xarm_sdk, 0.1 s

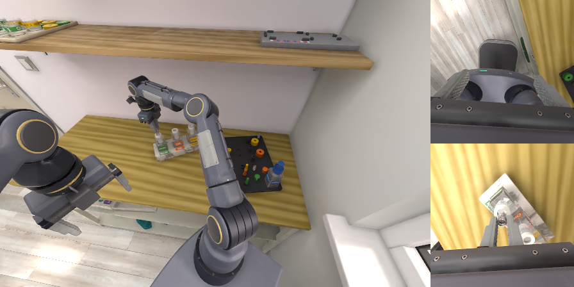R 614 -369 195, 0 0 -100, 38 -93 0, 15. L 308 -25 369, 0 0 -100, 0 -100 0, 110. Base. Head -54 47. Camera 20 -66 730, 40 -55 -74, -81 -59 0
right.set_servo_cartesian([614.5, -369.2, 195.3, -179.8, 0.0, 22.2])
right.set_gripper_position(117)
left.set_servo_cartesian([307.8, -25.2, 368.7, -179.9, 0.1, 0.0])
left.set_gripper_position(850)
base.move(0.0, 0.0, 0.0)
head.move(-53.9, 47.4)

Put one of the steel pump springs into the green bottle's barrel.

right.set_servo_cartesian([614.7, -369.0, 189.1, -179.8, 0.0, 22.2])
right.set_gripper_position(93)
left.set_servo_cartesian([307.9, -25.2, 368.7, -180.0, 0.0, 0.0])
base.move(-0.1, -0.2, 0.0)
head.move(-53.8, 47.4)
